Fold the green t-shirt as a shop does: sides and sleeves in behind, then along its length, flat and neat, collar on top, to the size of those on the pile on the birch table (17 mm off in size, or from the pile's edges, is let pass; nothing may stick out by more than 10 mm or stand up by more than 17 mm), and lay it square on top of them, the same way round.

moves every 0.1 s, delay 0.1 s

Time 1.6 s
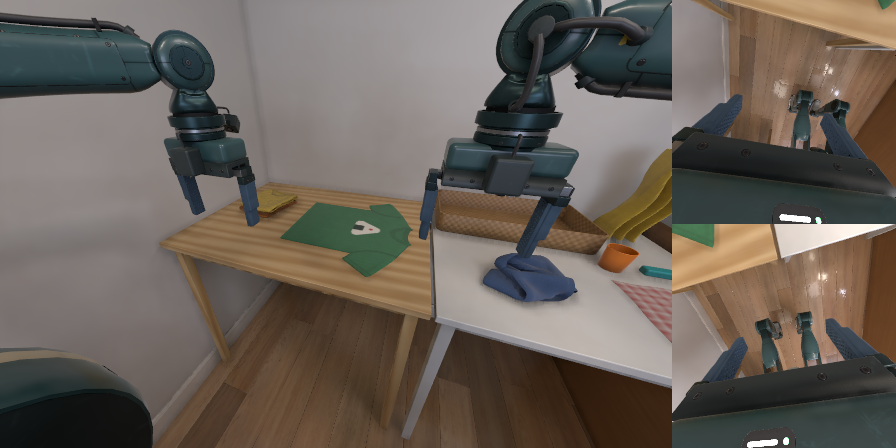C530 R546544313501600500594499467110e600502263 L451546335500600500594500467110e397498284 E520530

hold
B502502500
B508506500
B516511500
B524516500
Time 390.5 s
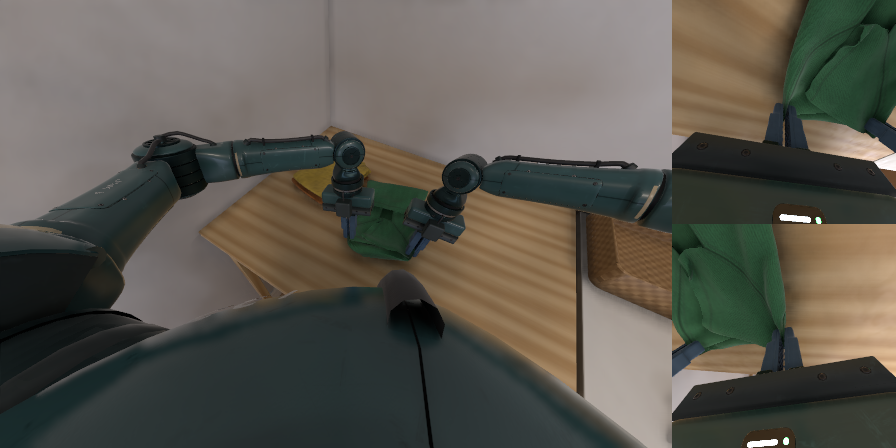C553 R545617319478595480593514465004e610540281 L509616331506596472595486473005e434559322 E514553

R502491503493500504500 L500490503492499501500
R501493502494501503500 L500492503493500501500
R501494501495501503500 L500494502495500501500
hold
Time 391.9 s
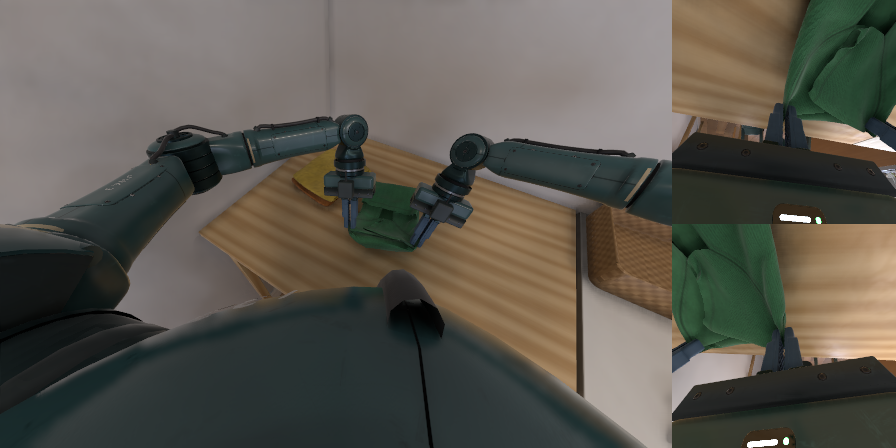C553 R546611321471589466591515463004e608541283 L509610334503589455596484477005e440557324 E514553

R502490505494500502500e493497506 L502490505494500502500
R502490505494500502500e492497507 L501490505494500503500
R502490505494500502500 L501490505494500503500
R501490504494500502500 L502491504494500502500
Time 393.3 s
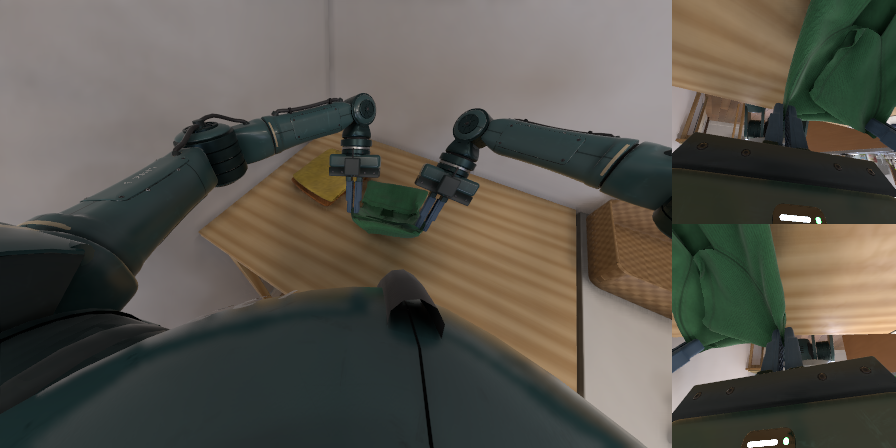C553 R547602325466580450591513460004e601541288 L510601337498580440597487479005e452554325 E514553

R498505494 L498505494499500500500
R497507492499500500500 L498507492
R497508491 L497507491
R497509491499500500500 L497508491499501501500
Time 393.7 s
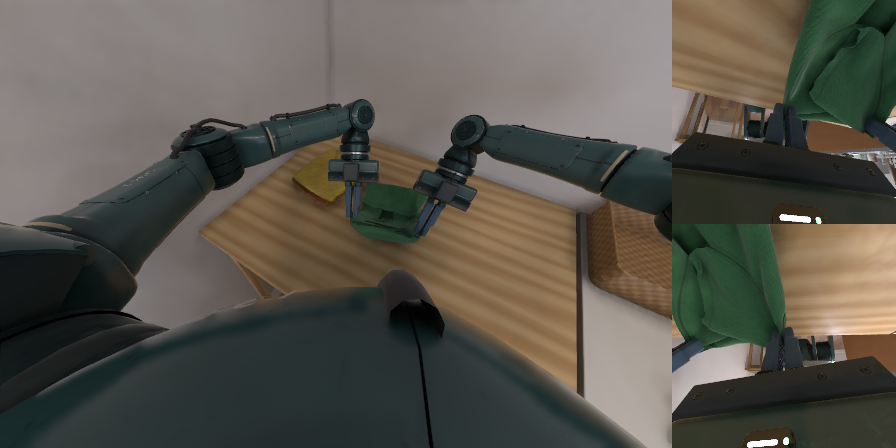C553 R546604322467580449591513460004e602542287 L510604335498580439597486479005e450555324 E514553

R498509491 L497509491e496501500
R498511492499499500500 L498511491499501501500e496503499
R497512493 L497511493
R497512494499499500500 L498512494499501501500
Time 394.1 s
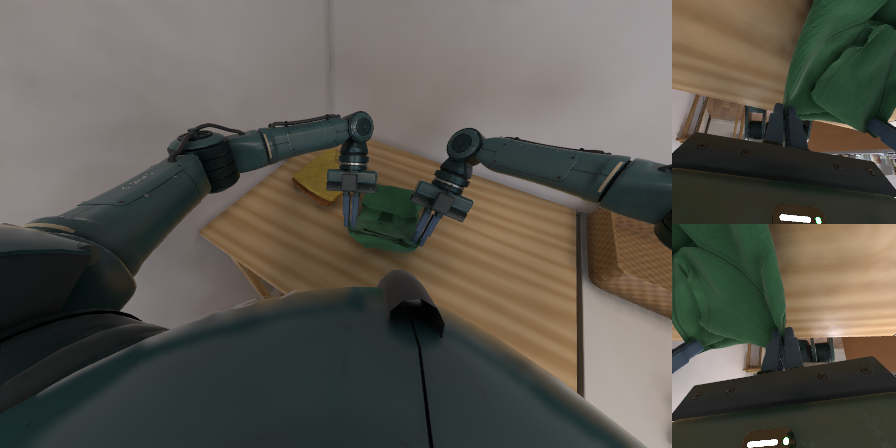C553 R545609319467579448591512461004e603544286 L508608331496579438597488478005e448557324 E514553

R499512496498500500500 L499512496
R500513498499500500500e496503503 L500512498
R500513500e497502501 L500512500
R501511505501500499500 L501512504501500500500
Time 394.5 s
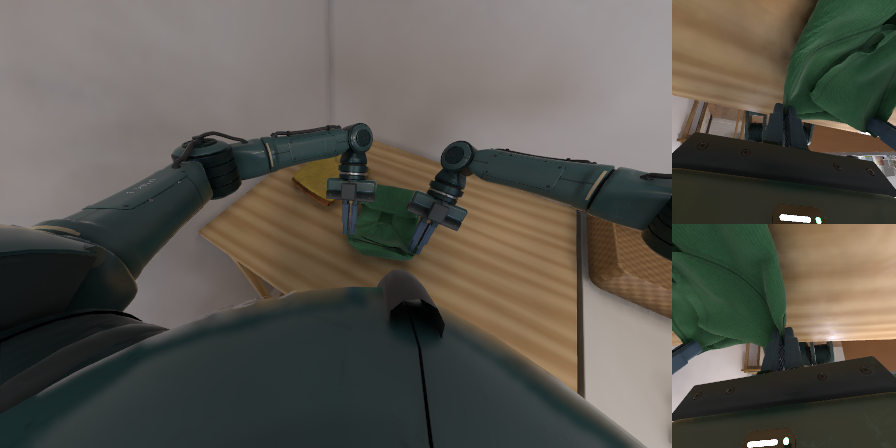C553 R545614317467578447591512461004e602546286 L508613329495578438597488478005e448560323 E514553

R503512507502500499500 L502512507502500500500
R503512509502500499500 L503512509502500500500
R503511509502500499500 L504511509502500499500
R503509509503500499500 L503510509503500499500
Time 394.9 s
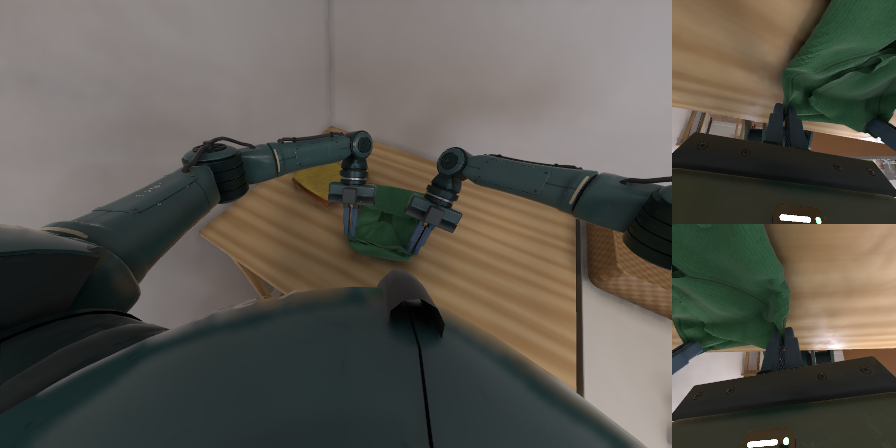C553 R546620320468580448592512462004e600549287 L509618333495579439597488478005e451561323 E514553

R503508508504500499500 L502508508504500499500
R502508507504500498500 L502507507504500499500
R502507507504501498500 L502507507504500499500
R502505506504501499500 L502506506504500499500
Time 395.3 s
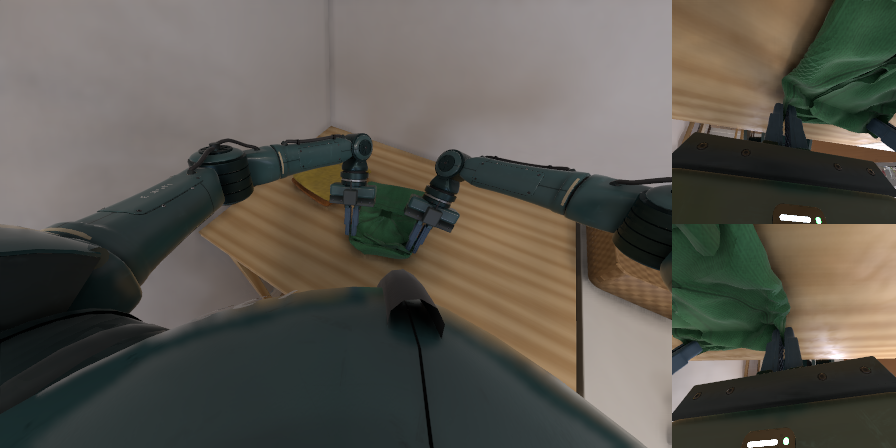C553 R547623324470583453592512463004e598550288 L510622336497583444597488477005e453562322 E514553

R503505505503500499500 L502504505504500499500
R502504504502500499500 L502504505503500499500
R501503504502500499500 L501503504502500499500
hold
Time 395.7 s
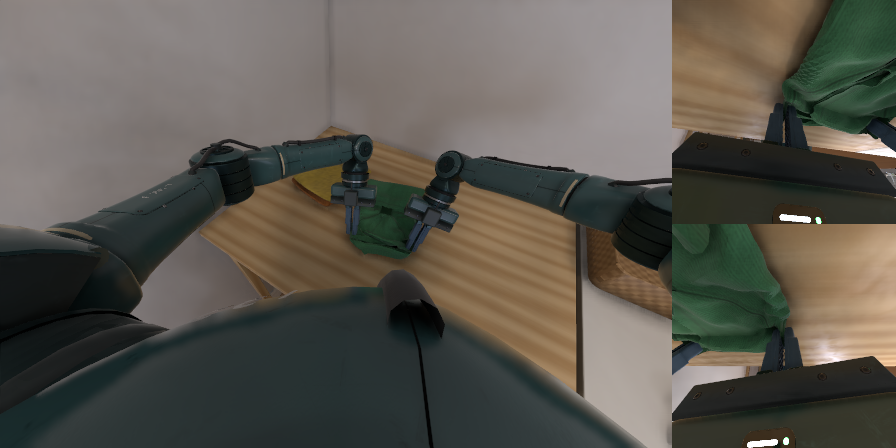C553 R548625326471585456592512463004e598551288 L511624338498585448596488476005e453562322 E514553

R500501501
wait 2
R500497499499500501500 L500498500499500500500
R500494498498500501500 L499495499497500501500
R500492497497500501500 L499492498496500501500
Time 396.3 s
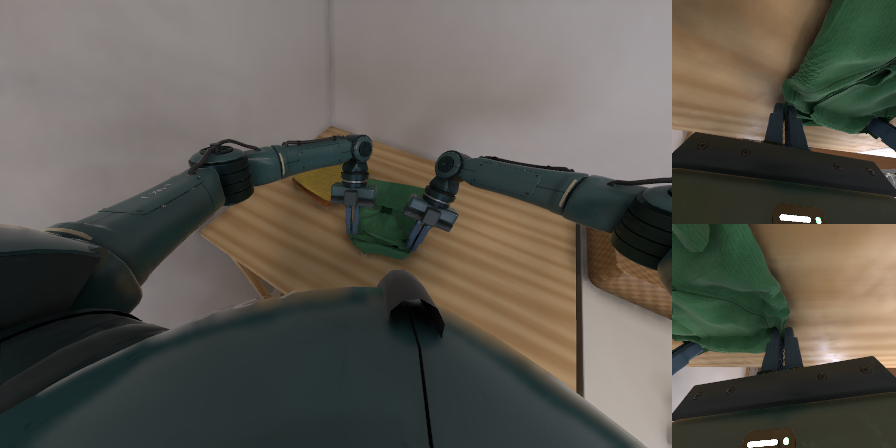C553 R548625326471585457592512463004e598551288 L511624338498585448596488476005e453562322 E514553

R500491496495500501500 L498490497496500502500
R499490496494501502500 L498490496496501502500
R499490495494500502500 L498491495495501502500
R499491494494500502500 L497491494493500502500
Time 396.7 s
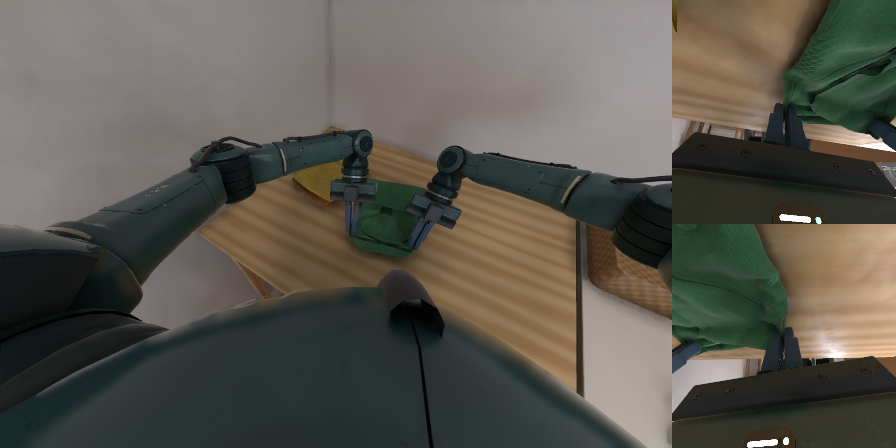C553 R548621324469582451592512462004e598550288 L510620337496582443597488477005e454561322 E514553

R498492493494500502500 L497492494493500502500
R498494492494500502500 L496495493495500502500
R498496490496500502500 L495497491496500502500
R496498488497500501500 L495497488497500501500
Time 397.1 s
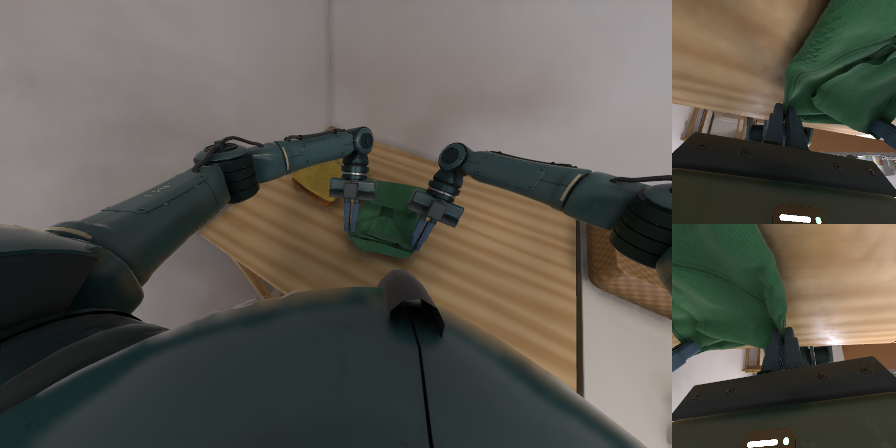C553 R547618321467576444591511461004e597550289 L509617334494576436597489477005e455561322 E514553

R495498486497500501500e506497497 L495497486497500501500
R495498485497500501500 L495498485497500501500e488501501
R496498487497500501500 L495499486497500501500
R497499490 L497499490498500501500
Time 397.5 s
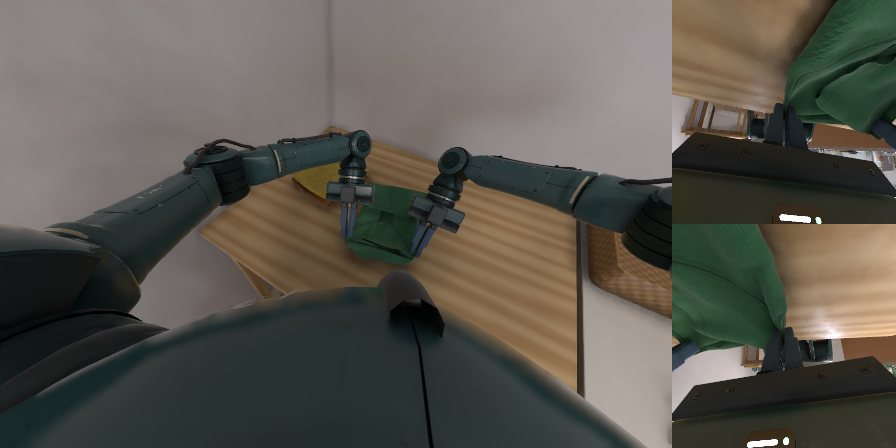C553 R545616316466573441591511461004e600549287 L507615328492573432597490478005e451562322 E514553

R498500495498500500500 L499500495498500501500
R499504499499501500500 L500504499499500500500
R500508502501501500500 L501508501501500499500
R501511503502500499500 L501511503
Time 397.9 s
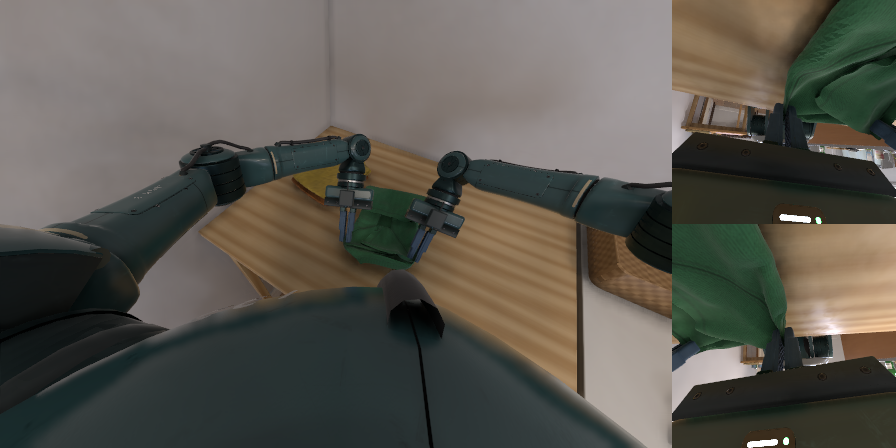C553 R544617313465571439591510460004e601550286 L506616326492572431597490478005e449563322 E514553

R501512504502500499500 L501512504502500500500
R502511504503500499500 L501511504503500499500
R502508504504500499500 L501508504504500499500
R502507504504500498500 L501507505504500499500
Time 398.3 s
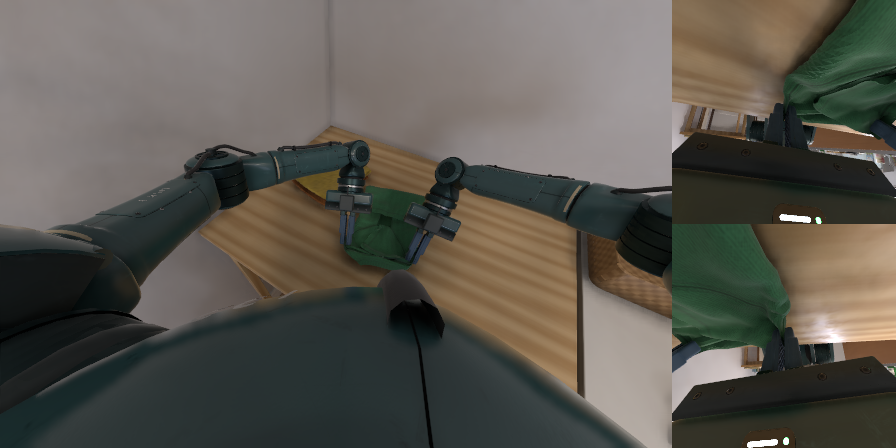C553 R545621314466574442591511460004e600552287 L506620327493574433597490478005e450564321 E514553

R501506504504500498500 L502506504504500498500
R501506504504500499500 L502505504504500498500
R501505504504500499500 L501504504504500499500
R502504503503500499500 L501504503503500499500
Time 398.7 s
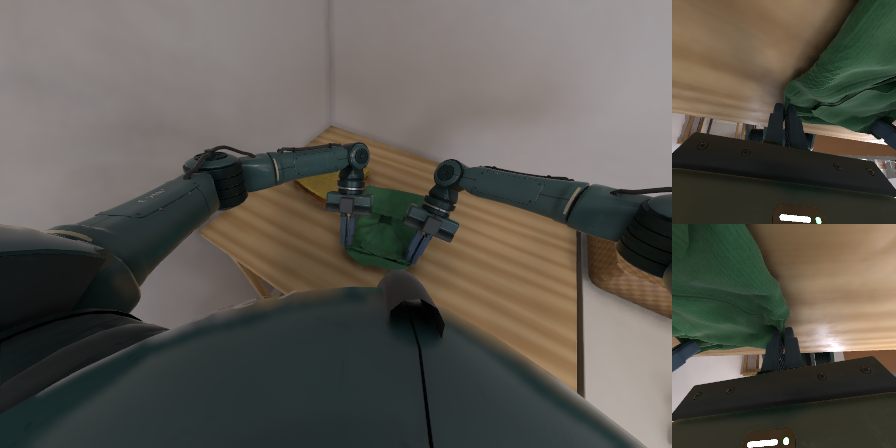C553 R545624316468578446592511461004e600552286 L507623329494578437597489477005e450564321 E514553

R502503503502501499500 L501503503502500499500
hold
L500501501501500500500
hold
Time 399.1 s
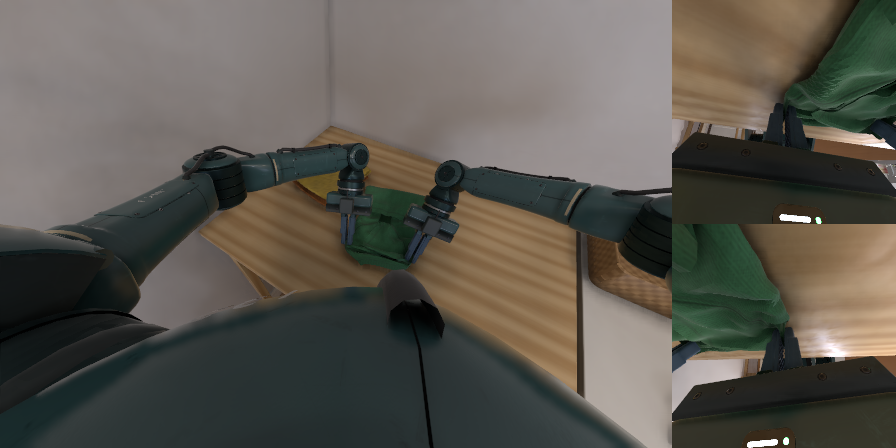C553 R546625317468580449591512461004e601552286 L507624330495580440597489477005e450565322 E514553

hold
R502500499503499498514 L497499500503500499513
R505499498506499497528 L495498501505500498527
R507499497 L493498502
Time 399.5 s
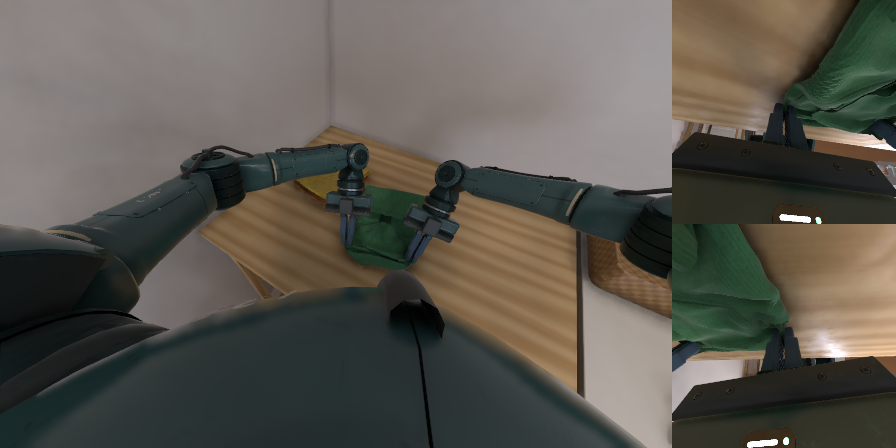C553 R546625317469581450592511462007e601552286 L507624330495581442597489477008e448564322 E514553

R507500497 L493499502
hold
hold
R500499500
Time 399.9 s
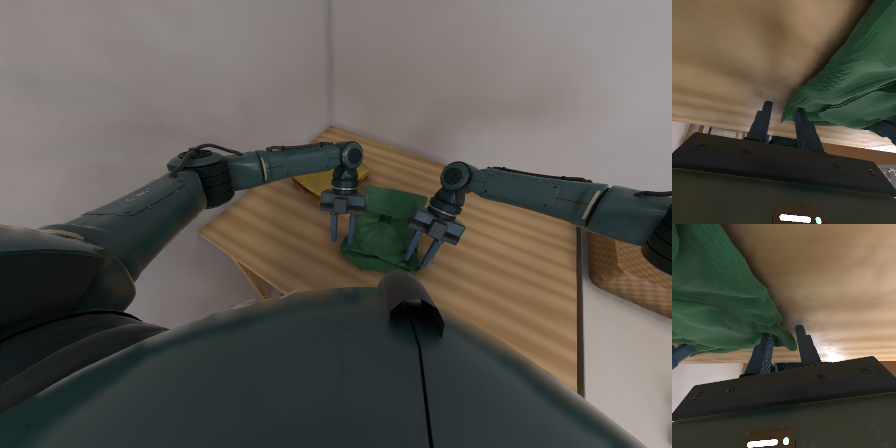C553 R549625316471583453592511462032e604550284 L504624331497583444596488476032e444564322 E514553

hold
L499500500501500500500
R502497499502500499500 L497497500503500499500
R505494498505500499500e510489494 L496494501504499499500
R507491498506500498500 L494491502506499498500
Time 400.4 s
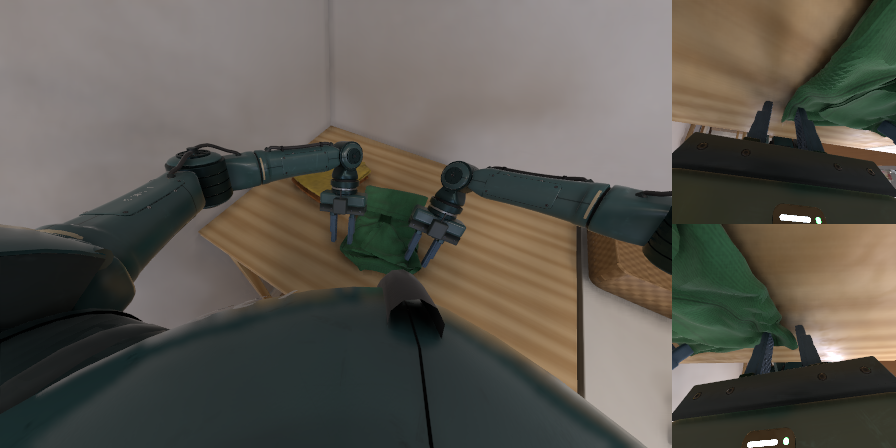C553 R549624316471584454592511463032e605550284 L504623331497584446596488476032e442564322 E514553

R508490498507500497500 L493490503508500497500
R507488499509500497500 L492488504510500497500
R506486500510500497500 L493486504511500497500
R506484501511500496500 L493485505512500497500
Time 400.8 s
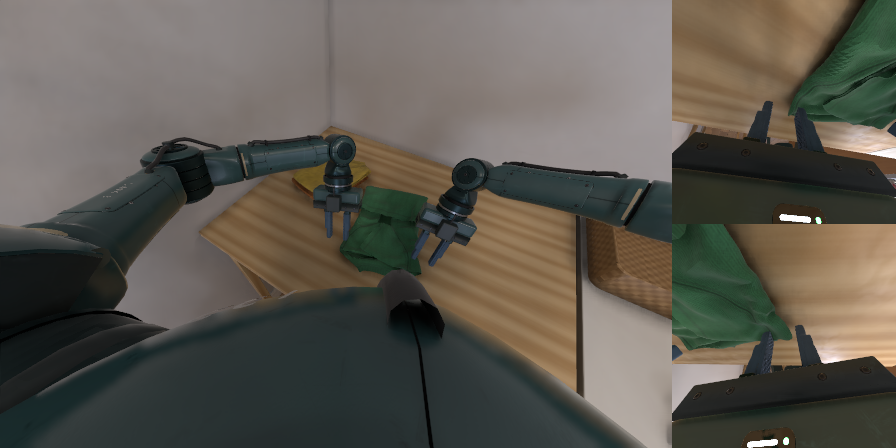C553 R552620315474590464593512464032e611544280 L501620332500590456596488475032e434561322 E514553

R506484502512500495500 L493484505512501497500
R505484503511500494500 L493484505512501497500e481487499
R505484503510500495500 L494485505511500497500e483487499
R504485503510500495500 L495487505510500497500
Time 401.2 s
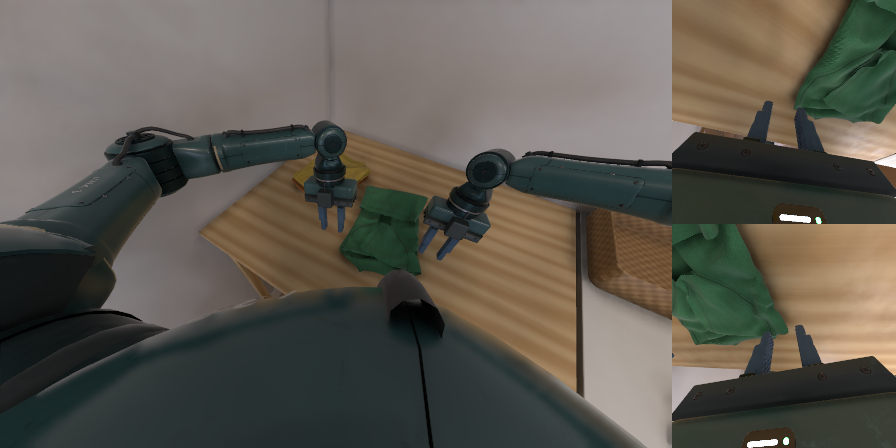C553 R555613316481596480593512466032e616537276 L498613334504596474595489472032e425556321 E514553

R504487503509500496500 L496488504509500498500
R503489503507500497500e503489496 L497490504508500499500
R502491503506499497500e502490497 L498492503506501499500
R501495501e500493499 L499495502503500499500
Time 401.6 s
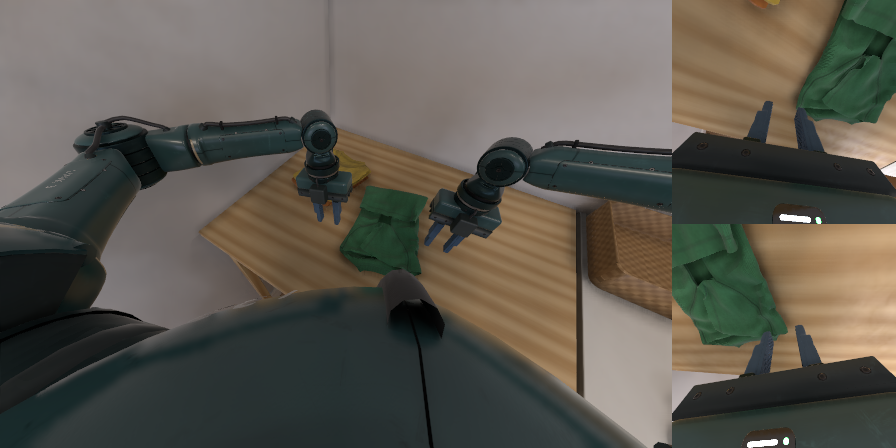C553 R556608318486599494594511468032e618533273 L496608336507599488595490471032e420552320 E514553

R500499500e500499500
hold
hold
hold
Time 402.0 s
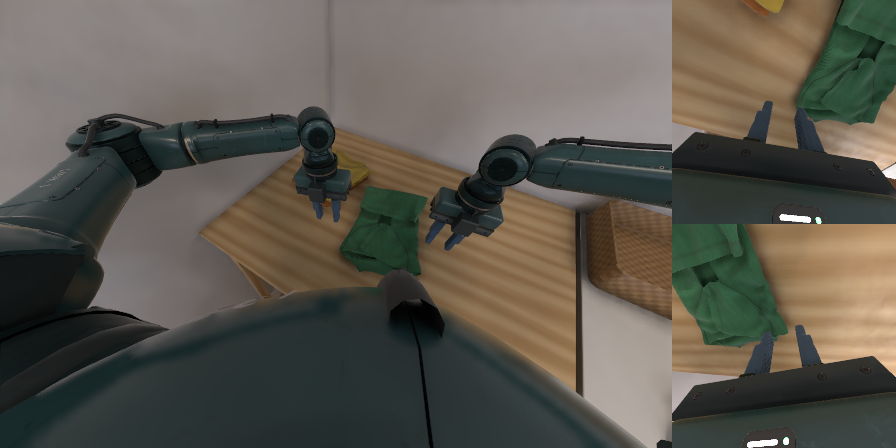C553 R557606318488599497594510469032e618531272 L495606337508599491595490470032e419551320 E514553

hold
R495500501 L499500500
R490500503501500500500 L498499500500500499500
R486501505 L496499500500500498500
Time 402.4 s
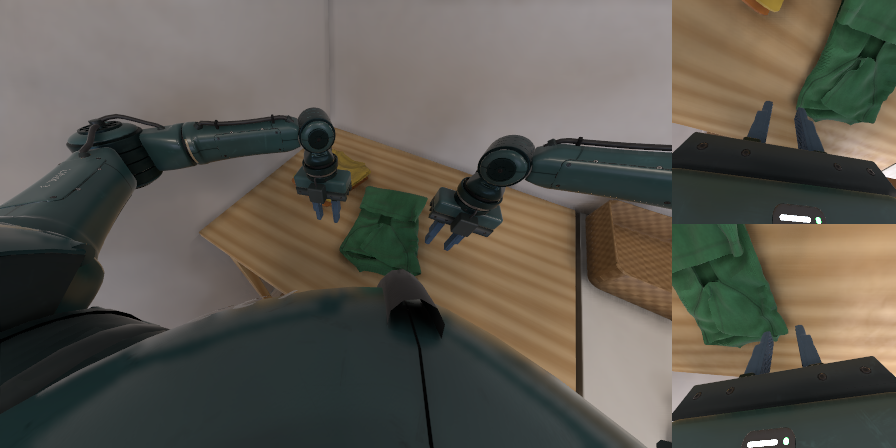C553 R556606318488599497594510469032e618531273 L495606336508599490595490470032e419551320 E514553

R484502506502500500500 L496499500
R482502507502501500500 L495499501500500498500
R480503507502501500500 L495498501
R477504508502500500500 L494498500501500498500
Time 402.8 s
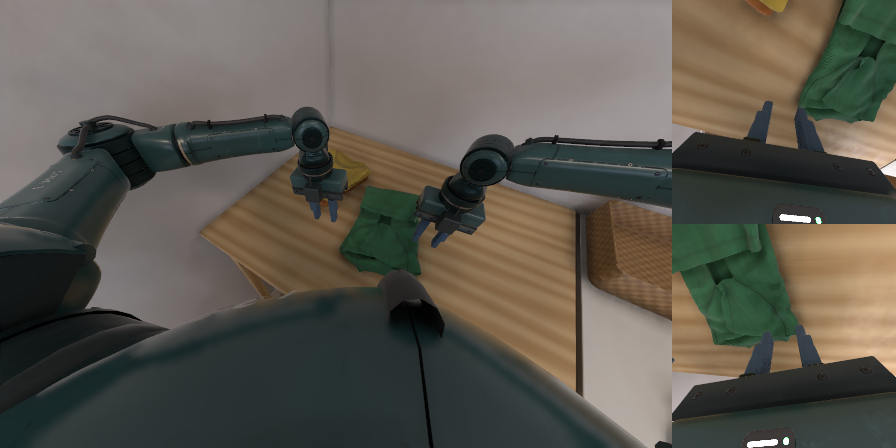C553 R549607321488599499594511469032e614532277 L494606337510599491595487470032e416551319 E514553

R476505509502500500500 L494498501501500497500
R476506509502500500500e481500516 L494498501500500497500
R475506509503500500500 L494498501500500498500
R474506509 L494498501500500498500
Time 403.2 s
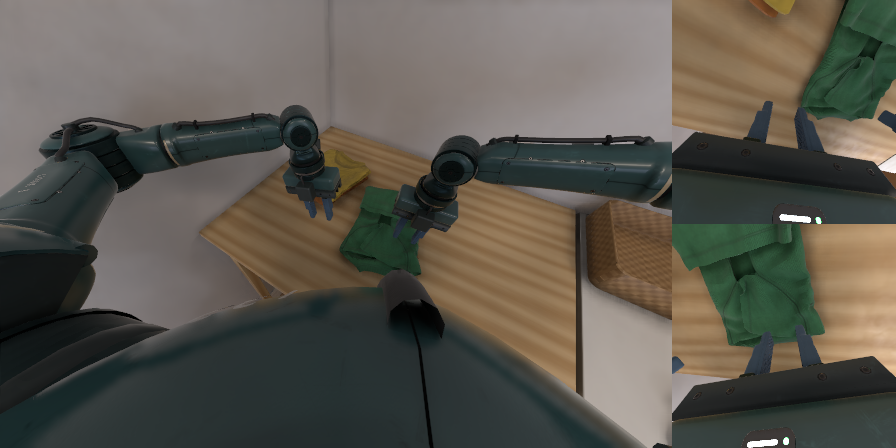C553 R538609324488599502594512469032e606532284 L491605337514599491594484470032e412551317 E514553

R473508509 L494497500500500497500
R474510509 L494498500500500497500
R476511509 L494498500500500497500
R481512507 L495498501
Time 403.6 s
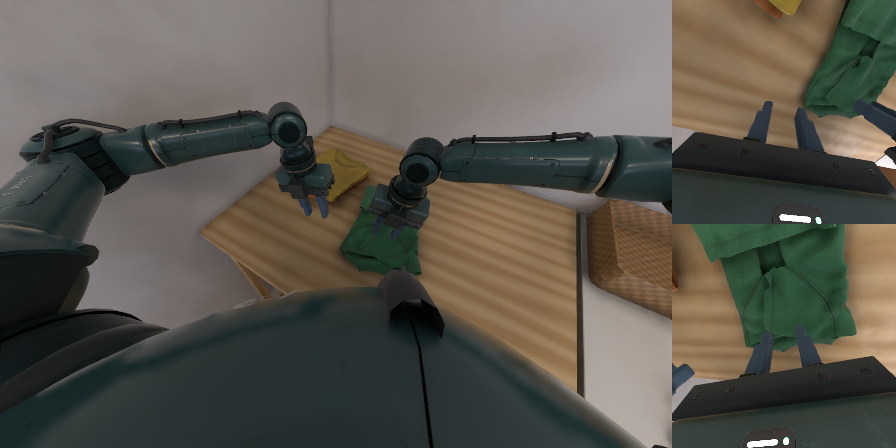C553 R527612328488599503594512469032e596535291 L488603337518598492593480470032e408551315 E514553

R485512505 L495499501501500498500
R490513504 L496499501501500498500
R493514503 L496498500500500498500
R496514501 L497498500
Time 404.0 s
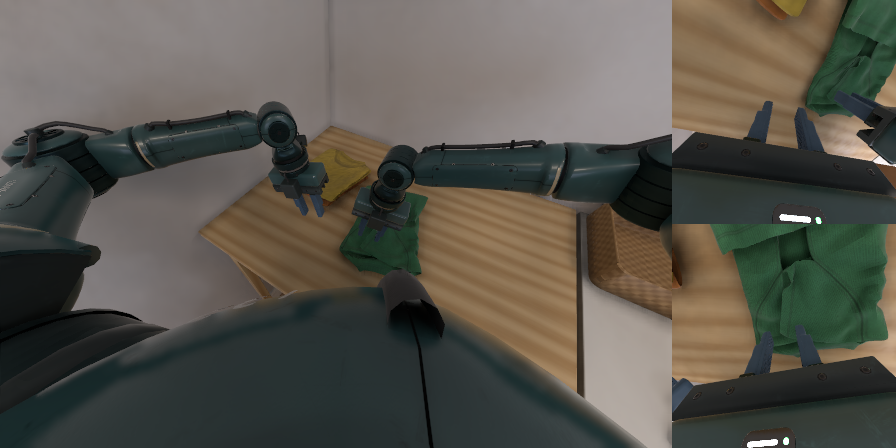C553 R520618330488599504594512469032e590539294 L486603337521597493593477470032e405550313 E514553

R498513501e493504503 L497499500500500499500
R499507500e496499502
R499502500e498500501
Re500500500
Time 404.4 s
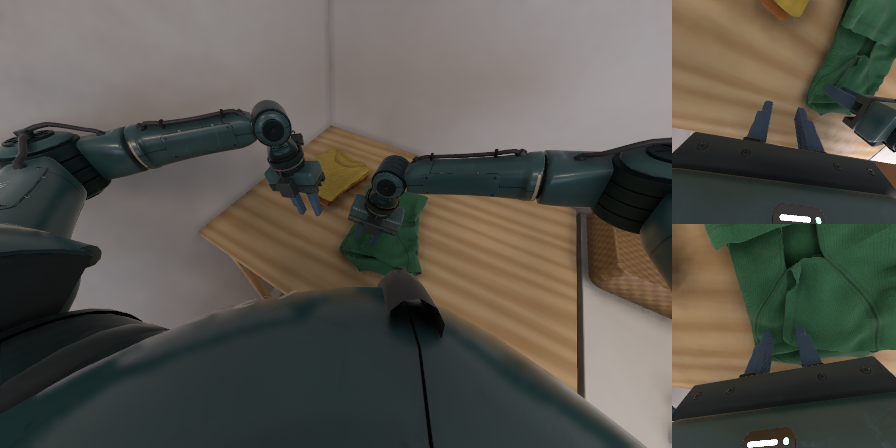C553 R518622331488599504594513469032e587541295 L485602337523597492592476470032e403550312 E514553

hold
hold
R501502500
R501505499500500499500
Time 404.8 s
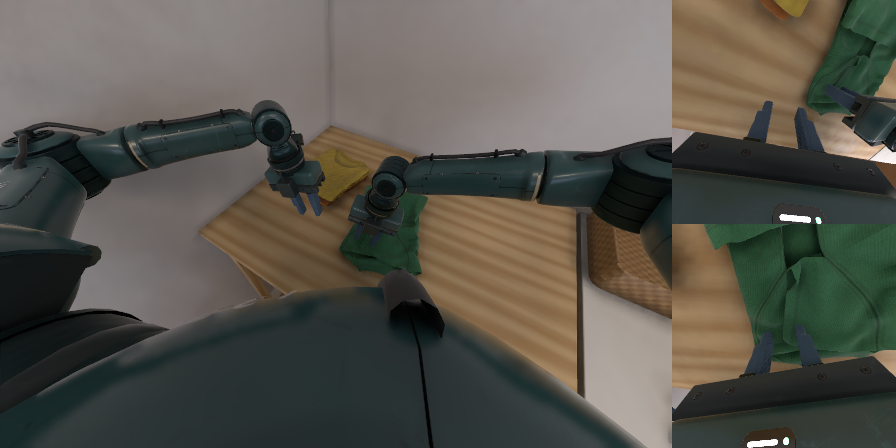C553 R518623331488599504594513469032e587541295 L485602337523597492592476470032e403550312 E514553

R501507498
R501507498
hold
R500502499
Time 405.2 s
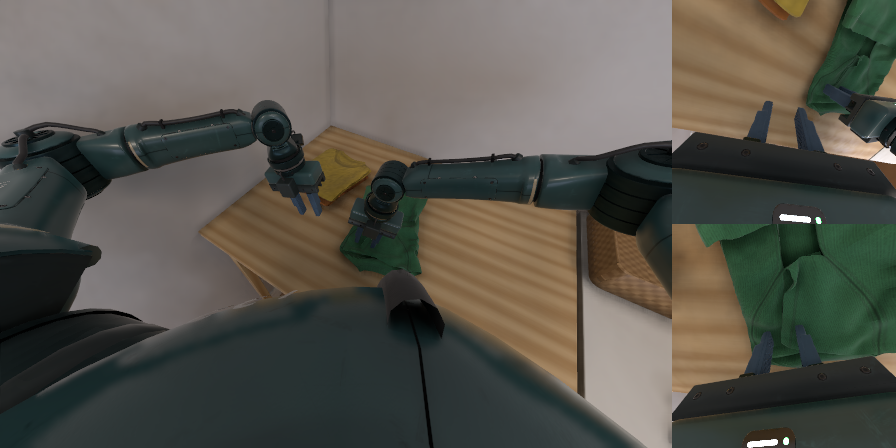C553 R519625330489599504594512469032e587542295 L485602337523597492592476470032e403550312 E514553

hold
hold
R500500500
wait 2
R500501500
R500502500
hold
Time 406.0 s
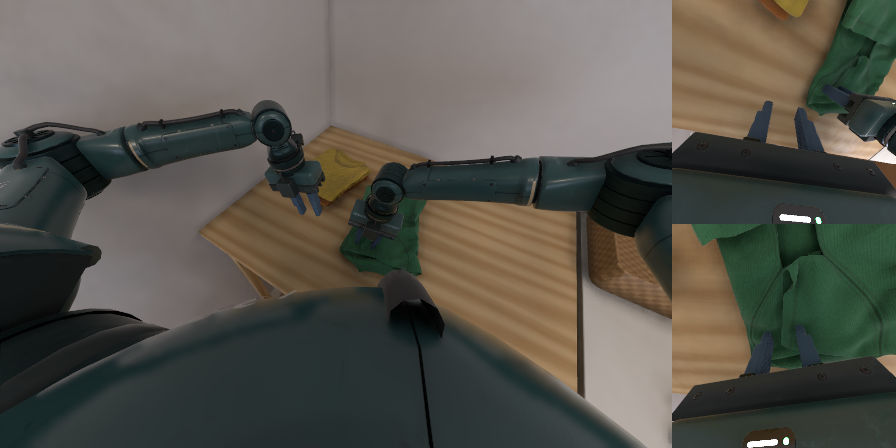C553 R519626330489599504594512469032e587542295 L485602337523597492592476470032e403550312 E514553

R500502500
hold
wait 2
R500501500500500500496
R501501500
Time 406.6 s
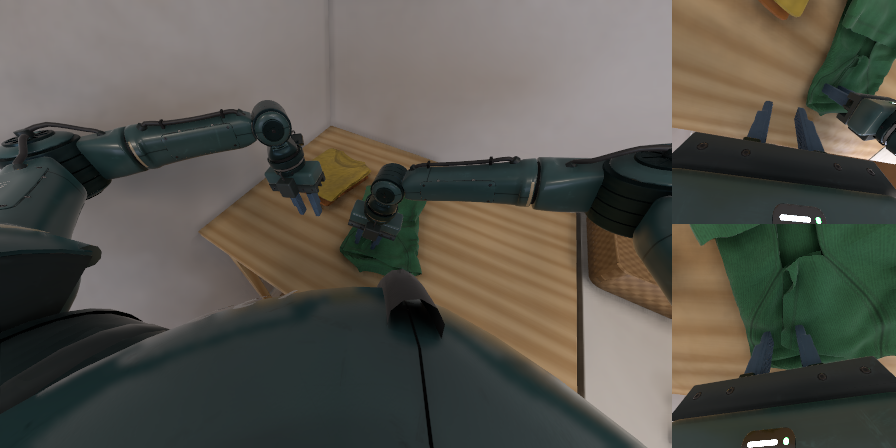C553 R519626330489599504594512469032e587543295 L485602337523597492592476470032e403550312 E514553

R502502499500500500494
hold
R501501499500500500497
R502501499
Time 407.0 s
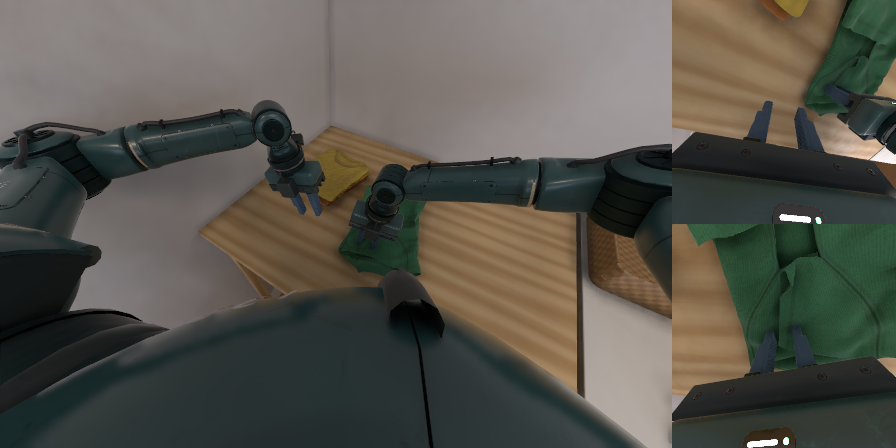C553 R519626330489599504594511469021e587543295 L485602337523597492592476470032e403550312 E514553

R502502500500500501497
R502502500
R502501499500500500497
R502502499
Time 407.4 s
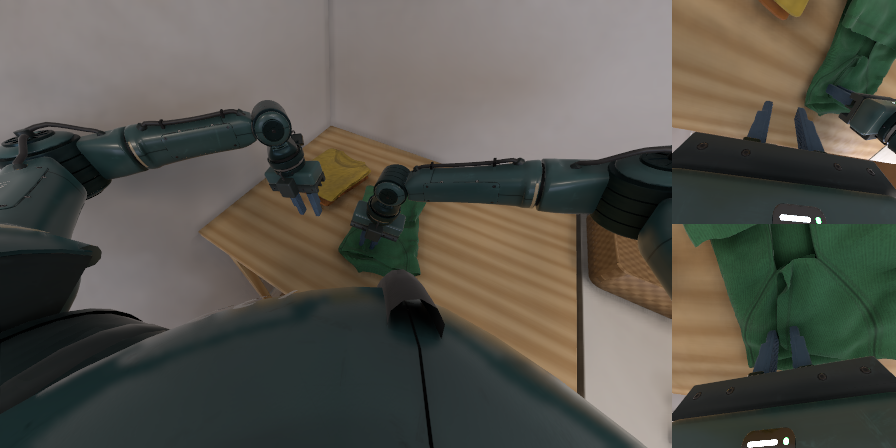C553 R520627330488599504594512469015e588543295 L485602337523597492592476470032e403550312 E514553

R502502500500500500497
R502502499
R503501499500500500494
R504502499500500500494
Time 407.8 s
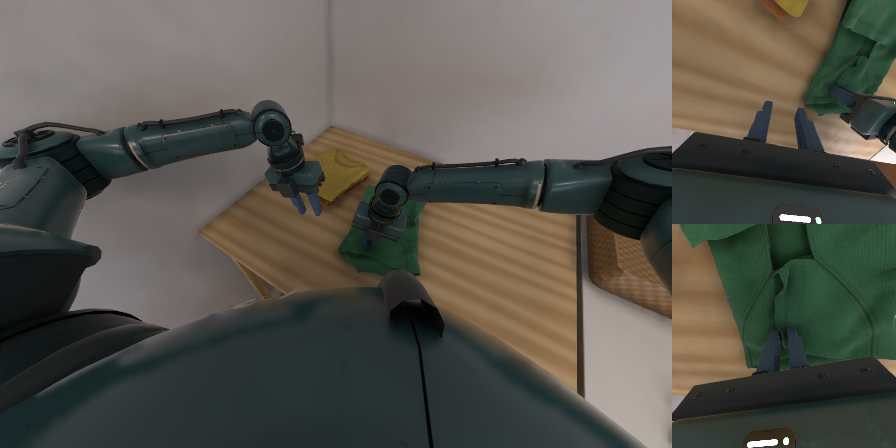C553 R521627329489599504594512469008e589543294 L485602337523597492592476470032e403550312 E514553

R503502499
hold
hold
hold
R502498500
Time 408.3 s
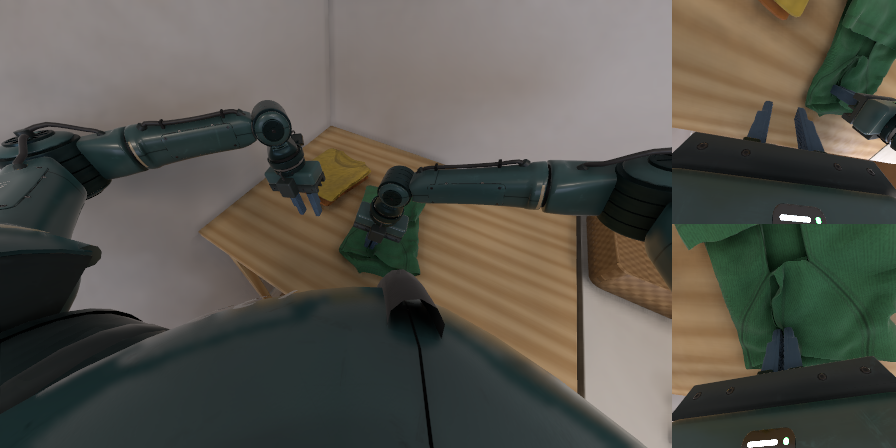C553 R522627329488599504594512469003e590543294 L485602337523597492592476470032e403550312 E514553

R503494500
R503489501
R504486503
R505485504500500501500
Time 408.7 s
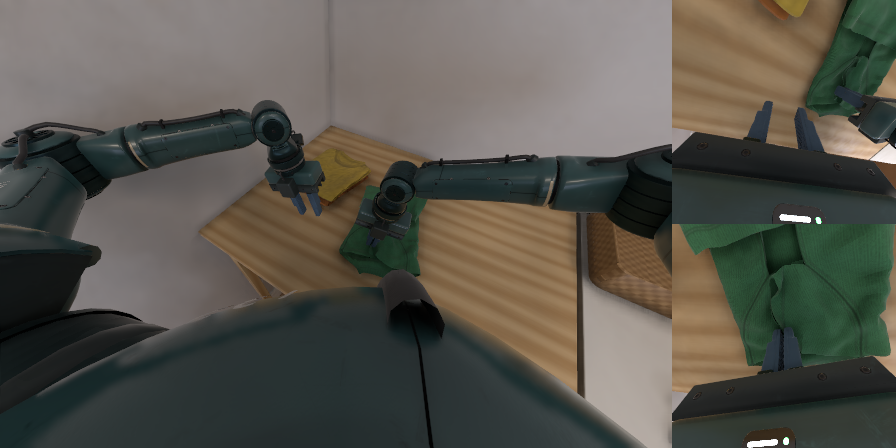C553 R523623329489599504594512469003e591541293 L485602337523597492592476470032e403550312 E514553

R506486503501500503500
R508487503501500504500
R509489504501500504500
R508491504501500504500
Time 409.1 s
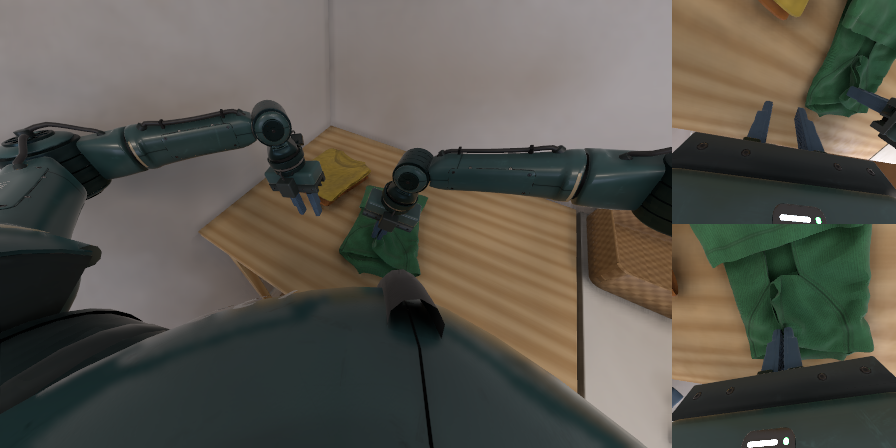C553 R526617331484599505594517469003e595539291 L485602337523597492592476470032e403550312 E514553

R507493503501500503500
hold
R501499501
hold
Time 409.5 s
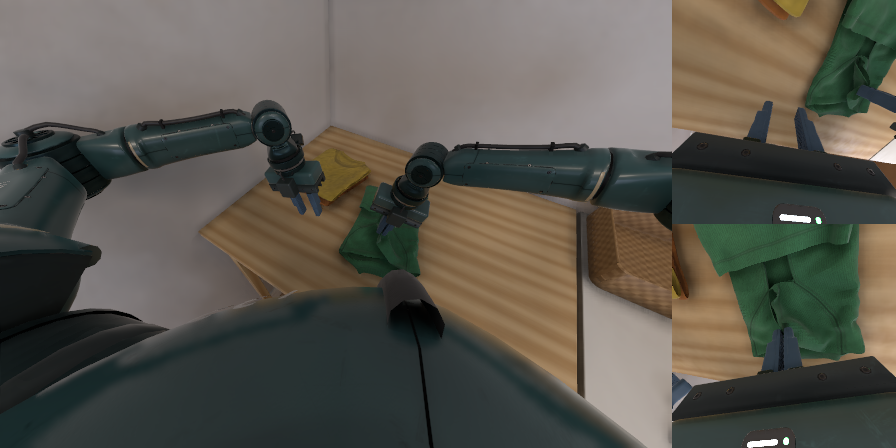C553 R528615332481598506593520469003e599538289 L485602337523597492592476470032e403550312 E514553

hold
R502498501501500501500 L504501498
R505495502501500503500 L509501496
R507493503501499503500 L512501495501500501500
R509493503501500503500e509496494 L514501494501500502500
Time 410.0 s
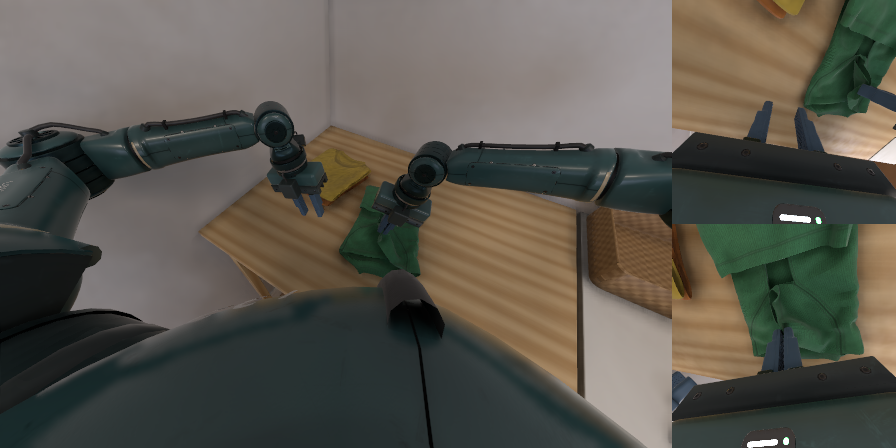C553 R529614333479598507593522470003e601538288 L487602336523597492592476470032e405551312 E514553

R510492504502500504500e511497492 L516502493
R511491504502500505500e513500490 L518503492500500501500
R512492504502500506500e514500489 L520504492501500502500
R513493504502500506500 L521505492
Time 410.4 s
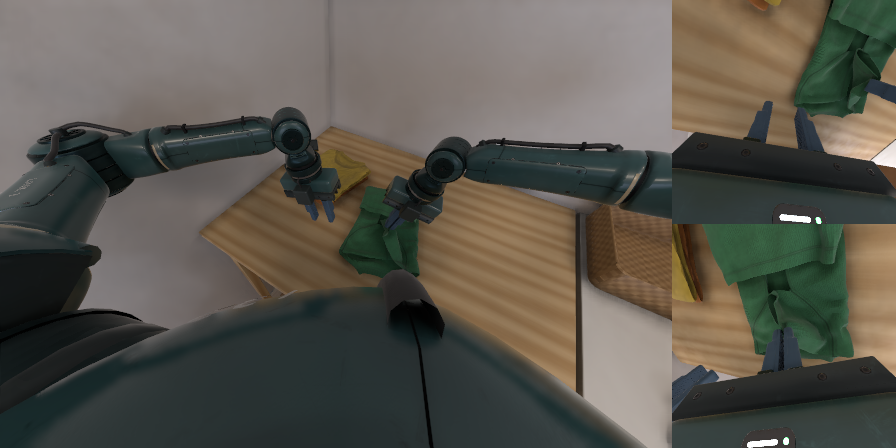C553 R533611334473596509591528470003e606538285 L494604334521598493593478470032e410552316 E514553

R515495504502500506500 L522504492501500502500
R515496505502500506500 L523504491501500502500
R516498505502500506500 L523506492501500502500e523501508
R516499505502500506500 L522507492500500502500
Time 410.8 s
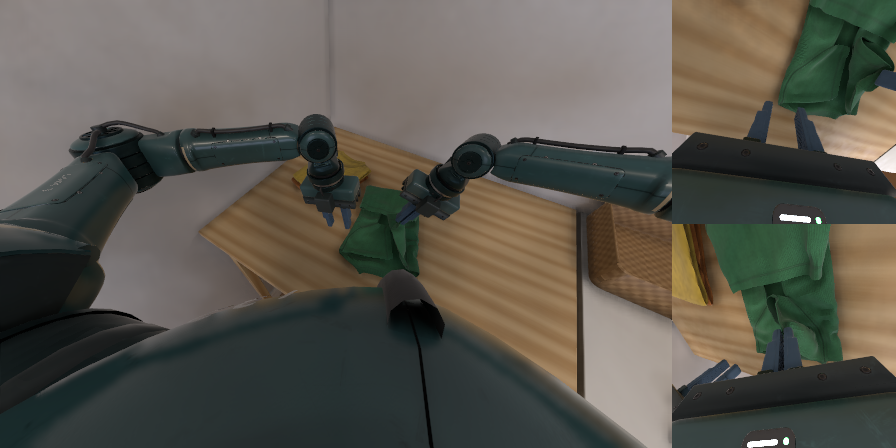C553 R540608336464593512588537472003e612539279 L504605330517598495594482470032e420554320 E514553

R516501504502500506500 L522508493
R515501503502500506500 L521509493501500501500
R515501503502500505500 L520509494501500502500
R515500503502500505500 L518508494
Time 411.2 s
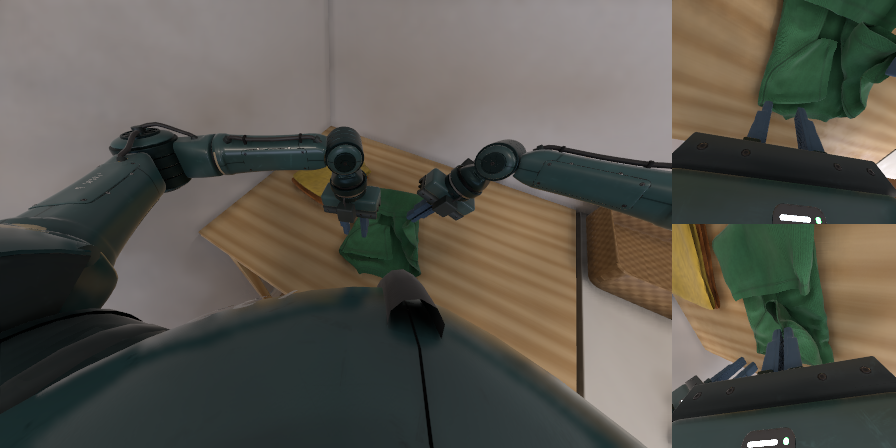C553 R546608338456589514584546473003e617542273 L513609327515599495594484469032e430555322 E514553

R513501502502500505500 L516507495500500501500
R511501502502500504500 L514507496501500501500
R510501502501500503500 L512506497
R508501502501500503500 L509505497500501501500
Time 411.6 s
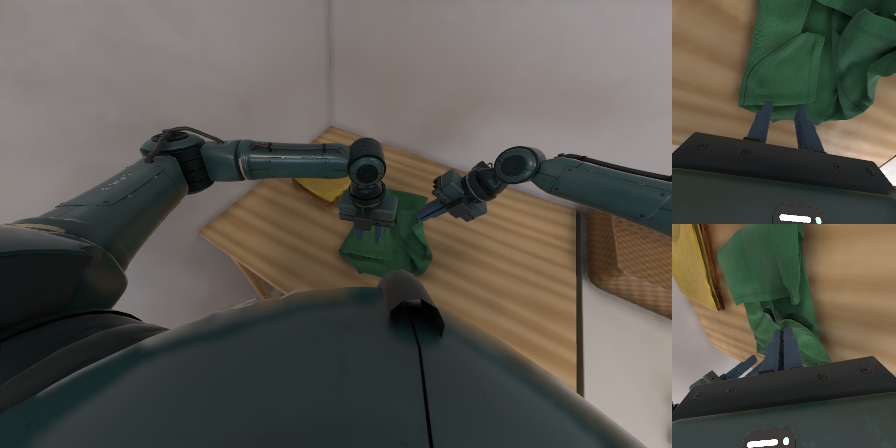C553 R552609339450585517581553474003e621545269 L521612325512599496594487469032e439557323 E514553

R504501501 L505503499
L502501500500500500500
L500500500
hold
